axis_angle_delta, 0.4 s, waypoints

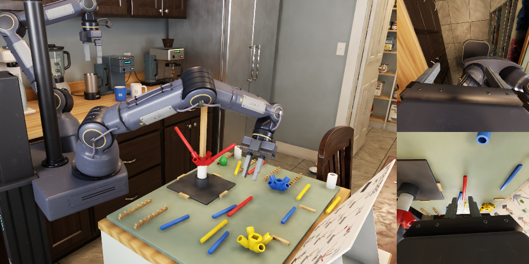R 424 -512 100, -52 -14 -84, 27 -96 -1, 26. L 251 250 407, 0 0 -100, 0 -100 0, 110. Base. Camera -328 -1106 580, 62 71 -33, 76 -65 2

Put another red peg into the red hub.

right position: -0.9 -1.1 -4.4; rotation: -0.15 0.34 -0.93 6.5
left position: 0.0 0.0 0.0
base: 0.0 0.0 0.0
